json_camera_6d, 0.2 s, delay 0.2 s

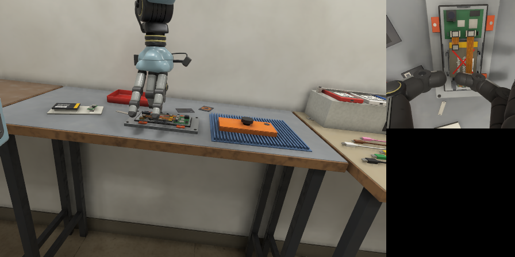R -111 -69 708, -2 94 34, -14 33 -93, 12, tips 0 -19 158, 30 120 161, 0 17 160, -30 124 157. Camera 254, 10 -92 -37
{"arm": {"position": [-0.111, -0.069, 0.708], "rotation": [0.990, 0.069, -0.121, -0.137, 0.332, -0.933], "gripper": 0.012, "thumb": [0.000, -0.019, 0.158], "index": [0.030, 0.120, 0.161], "middle": [0.000, 0.017, 0.160], "ring": [-0.030, 0.124, 0.157]}}

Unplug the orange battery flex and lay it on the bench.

{"arm": {"position": [-0.068, -0.045, 0.703], "rotation": [0.994, 0.112, -0.015, -0.054, 0.361, -0.931], "gripper": 0.013, "thumb": [0.000, -0.019, 0.158], "index": [0.030, 0.122, 0.159], "middle": [0.000, 0.017, 0.160], "ring": [-0.030, 0.124, 0.157]}}
